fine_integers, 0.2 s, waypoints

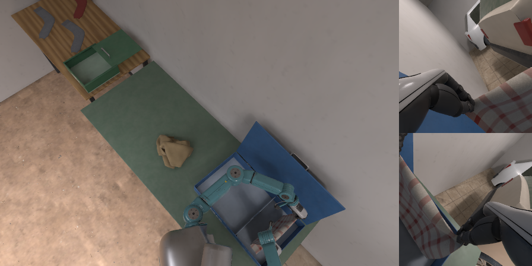R 426 15 290, -11 13 -99, 62 -77 -17, 0, tips 16 44 125, 22 53 127, 3 46 125. L 637 131 289, 14 -18 -97, -61 76 -23, 0, tips 14 -42 125, 21 -46 124, 5 -53 127. Base. Camera -6 84 1827, 12 39 -91, 98 -21 4
42633,1470,28966,-28156,-9915,874,0,1611,4414,12521,2201,5319,12652,250,4621,12459,63662,13112,28936,-10139,28747,-3332,0,1382,-4165,12469,2137,-4626,12431,533,-5263,12687,0,0,0

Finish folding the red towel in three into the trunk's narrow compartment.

42082,2474,27971,-27989,-9865,866,0,1885,7821,10827,1832,2693,11409,546,3696,11904,63098,14112,28029,-10181,28851,-3072,0,1925,-7406,10883,1832,-2845,11439,523,-3911,11986,-10,6,0
